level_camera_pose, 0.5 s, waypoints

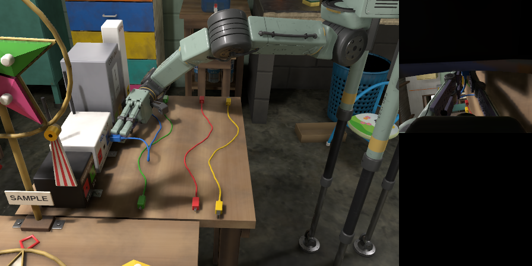R -205 544 818, -27 16 -95, 4 99 15, 14. Base. Camera 1387, 0 55 83, 100 0 0
R449636454473516405504599515014 B500500500

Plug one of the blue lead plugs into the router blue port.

R445636454469514406504599513000
